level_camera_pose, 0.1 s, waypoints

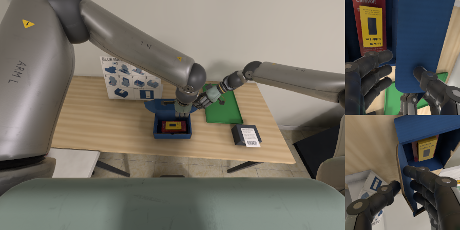R 138 523 437, -69 72 -1, -13 -15 -98, 12, tips 0 -12 145, 23 10 147, 0 19 147, -23 23 147. L 46 487 373, -1 91 42, 1 -42 91, 31, tips 0 25 145, 23 -23 147, 0 -23 147, -23 -23 146. Base. Head 0 56. Camera 698, 0 83 56, 100 0 0
R535631359431572499487485402012t500500500i500500500m500500500r500500500 L511622343499591542501458591031t500500500i500500500m500500500r500500500 B500500500 E500500

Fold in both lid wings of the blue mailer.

R535631359431572499487485402007t500506500i500500499r500499500 L511627345499591541501459591030t500499501r500501500 B500501499 E496499
